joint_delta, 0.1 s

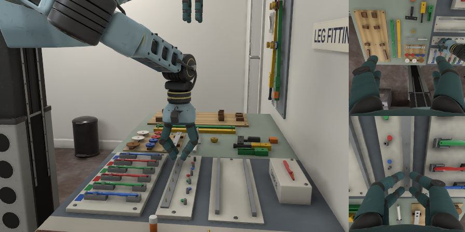R joints 69 40 -101 101 68 -70 -113, 419 -141 29, 0 0 -100, -100 1 0, 8, tips 19 -12 131, 19 12 131, -19 12 131, -19 -12 131. L joints 115 39 -92 103 -68 99 -25, 434 125 382, 0 0 -100, 0 -100 0, 112, tips 19 66 131, 19 -66 131, -19 -66 131, -19 66 131. Torso joints 774. Base. Camera 515 -957 316, -13 97 -23, 99 13 -1

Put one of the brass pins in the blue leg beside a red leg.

R490493497487493510499499i500499500m500500500r500500500 B500500500
